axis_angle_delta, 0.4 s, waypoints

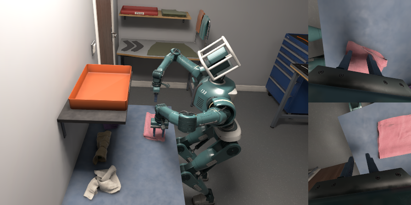R 402 -184 90, 0 1 -100, 6 100 1, 36. L 389 160 36, 1 0 -100, 100 -5 1, 45. Base. Camera 494 1252 1028, -5 -83 -56, -100 2 6

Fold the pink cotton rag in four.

right position: 0.0 0.0 0.0
left position: 0.5 1.8 3.9; rotation: -0.35 0.49 -0.80 0.1
base: 0.0 0.0 0.0
